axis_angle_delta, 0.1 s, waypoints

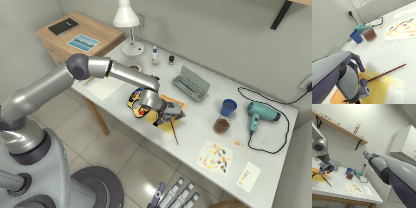R 478 -290 963, 55 41 -73, 75 15 64, 33, tips 61 114 82, 33 159 105, 6 170 111, -22 160 106. L 683 47 781, 1 0 -100, -100 4 -1, 2, tips 17 -34 113, 25 -68 114, 5 -36 98, -11 -30 88. Camera 432 -337 1579, 22 53 -82, 92 -38 0

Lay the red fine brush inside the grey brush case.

right position: 0.0 0.0 0.0; rotation: -0.96 0.18 0.21 0.2; gripper: 3.2; thumb: 0.0 0.0 -0.1; index: 0.0 0.0 0.0
left position: -0.3 0.0 -2.1; rotation: 0.60 -0.75 0.29 0.3; thumb: 0.0 0.0 0.0; index: 0.0 0.0 0.0; middle: 0.0 0.0 0.0; ring: 0.0 0.0 0.0
